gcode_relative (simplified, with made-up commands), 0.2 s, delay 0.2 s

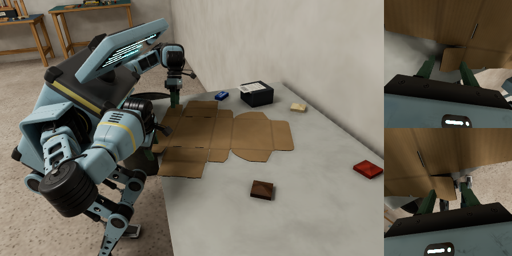R 367 -164 828, 0 34 -94, -4 -94 -34, 60. L 385 188 832, -2 -35 -94, -5 -94 35, 60. Base. Camera 647 -956 1396, -14 85 -51, 99 12 -7

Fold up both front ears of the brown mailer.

T2 G91 G1 X0.4 Y-0.2 Z0.0
